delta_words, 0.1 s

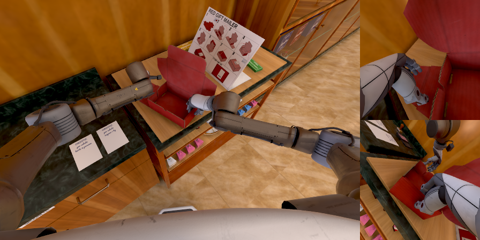R 68 653 486, -6 97 25, -83 -18 52, 3, tips 17 41 134, 26 60 136, 5 60 134, -11 61 132. L -173 652 646, 2 100 2, 17 2 -99, 69, tips 12 -8 134, 25 -94 136, 7 -94 135, -11 -94 131. Base. Head -6 56. Camera 714, 0 83 56, 100 0 0

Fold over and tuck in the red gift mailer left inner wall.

R right 2 down 15 tipnear 1 close 3t506544475i494473486m501489495r500493498 L left 27 up 12 tipaway 7 ccw 5 tipright 7t500500500i500500500m500500500r500499500 B500500500
